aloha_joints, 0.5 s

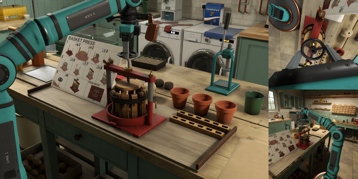R joints -8 -4 79 0 105 50, 580 75 314, 0 0 -100, 67 75 0, 81. Camera 15 -969 660, 45 80 -39, 87 -49 0
[-0.144, -0.069, 1.382, 0.001, 1.831, 0.873, 0.73]

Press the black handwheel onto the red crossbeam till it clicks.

[-0.144, -0.076, 1.415, 0.003, 1.805, 0.873, 0.64]
